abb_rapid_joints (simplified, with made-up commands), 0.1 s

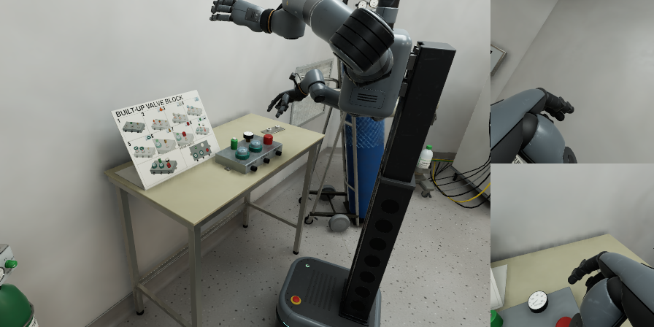R joints -17 25 -43 140 -29 -85 108, 411 -130 1047, 40 42 -81, 60 -79 -11, 50, tips 17 1 123, 28 91 125, 6 44 75, -13 40 66. L joints -31 103 62 142 -142 50 -32, 493 166 1439, 74 -64 -21, -67 -67 -33, 96, tips 17 13 122, 29 -106 123, 6 -107 125, -18 -107 121. Torso joints 801. Base. Camera 30 1163 1493, 32 -82 -47, -92 -39 5
T_ROB_R: MoveAbsJ [-16.6,25.5,-42.9,140.3,-28.5,-84.6,107.5], v10, fine, tool0;
T_ROB_R: g_MoveTo 49.5;
T_ROB_R: Set_thumb [17.0,1.2,123.5];
T_ROB_R: Set_index [27.6,90.8,124.9];
T_ROB_R: Set_middle [5.6,43.7,74.5];
T_ROB_R: Set_ring [-13.1,39.9,66.1];
T_ROB_L: MoveAbsJ [-30.7,103.1,62.3,142.1,-141.6,50.2,-31.5], v10, fine, tool0;
T_ROB_L: g_MoveTo 96.0;
T_ROB_L: Set_thumb [16.9,12.6,122.0];
T_ROB_L: Set_index [29.1,-106.0,123.5];
T_ROB_L: Set_middle [5.6,-106.9,124.6];
T_ROB_L: Set_ring [-18.0,-107.0,121.0];
Set_torso [800.9];
Set_base [0.0,0.0,0.0];

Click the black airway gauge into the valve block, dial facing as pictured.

T_ROB_R: MoveAbsJ [-18.5,24.6,-43.2,143.4,-29.9,-86.2,105.4], v150, fine, tool0;
T_ROB_R: g_MoveTo 49.6;
T_ROB_R: Set_thumb [16.3,0.9,123.5];
T_ROB_R: Set_index [27.2,91.0,124.9];
T_ROB_R: Set_middle [5.6,43.8,74.5];
T_ROB_R: Set_ring [-13.2,40.0,65.9];
